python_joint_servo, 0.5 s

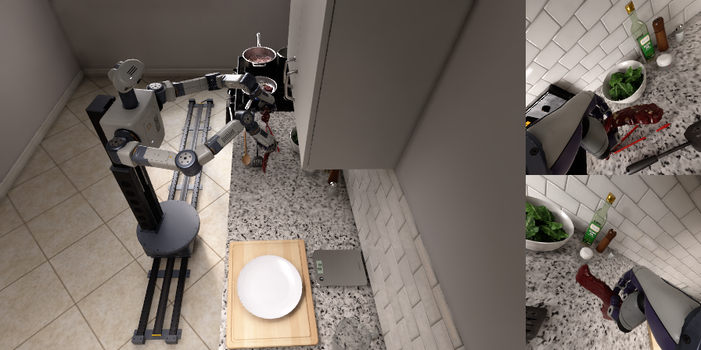R joints 91 10 -71 63 -128 85 -127, 721 -31 231, 1 0 -100, 100 -9 1, 0, tips 17 43 104, 18 58 109, 6 45 63, -10 43 56, -22 41 51. L joints 83 41 -61 84 53 -90 46, 681 268 231, 0 0 -100, -98 -22 0, 0, tips 18 -39 104, 19 -58 106, 6 -45 63, -10 -43 56, -22 -42 51. Torso joints 733. Base. Camera 861 -1166 1333, -9 66 -75, 99 15 1
right.servo_j([1.592, 0.175, -1.245, 1.094, -2.242, 1.488, -2.213])
right.gripper.move(0.000)
right.move_thumb(0.017, 0.043, 0.104)
right.move_index(0.018, 0.058, 0.109)
right.move_middle(0.006, 0.045, 0.063)
right.move_ring(-0.010, 0.043, 0.056)
right.move_little(-0.022, 0.041, 0.051)
left.servo_j([1.453, 0.710, -1.057, 1.465, 0.924, -1.564, 0.810])
left.gripper.move(0.000)
left.move_thumb(0.018, -0.039, 0.104)
left.move_index(0.019, -0.058, 0.106)
left.move_middle(0.006, -0.045, 0.063)
left.move_ring(-0.010, -0.043, 0.056)
left.move_little(-0.022, -0.042, 0.051)
torso.move(0.733)
base.move(0.000, 0.000, 0.000)

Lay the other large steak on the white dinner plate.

right.servo_j([1.593, 0.177, -1.244, 1.099, -2.242, 1.491, -2.211])
right.move_thumb(0.020, 0.056, 0.097)
right.move_index(0.022, 0.041, 0.098)
right.move_ring(-0.010, 0.044, 0.056)
right.move_little(-0.021, 0.041, 0.051)
left.servo_j([1.453, 0.712, -1.056, 1.470, 0.925, -1.567, 0.812])
left.gripper.move(0.001)
left.move_thumb(0.020, -0.053, 0.096)
left.move_index(0.021, -0.046, 0.099)
left.move_little(-0.021, -0.042, 0.051)
base.move(0.027, -0.160, -0.064)
